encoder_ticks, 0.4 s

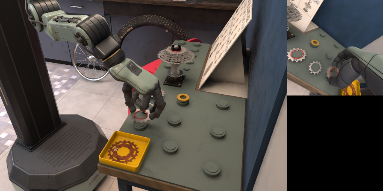R joints 20 23 80 17 -70 -32, 703 -149 56, 0 -3 -100, 98 18 0, 42, tips 20 26 148, 31 84 149, 9 90 150, -13 52 67. Torso joints 697. Camera 1033 -659 530, -44 69 -57, 85 52 -3
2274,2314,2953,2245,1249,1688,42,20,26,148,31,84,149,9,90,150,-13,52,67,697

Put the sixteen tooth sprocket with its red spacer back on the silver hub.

2170,2276,3095,2104,1185,1926,27,21,39,146,30,81,149,8,81,148,-13,52,67,697
